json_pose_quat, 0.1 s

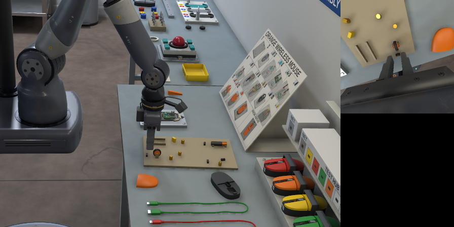R 375 -113 853, 0 0 -100, -10 -99 0, 21. Base. Camera 176 -1511 1697, 16 87 -46, 99 -14 8
{"arm": {"position": [0.375, -0.113, 0.853], "rotation": [0.002, 0.999, -0.052, -0.002], "gripper": 0.021}, "base": [0.000, 0.000, 0.000]}

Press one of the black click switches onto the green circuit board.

{"arm": {"position": [0.374, -0.113, 0.836]}}
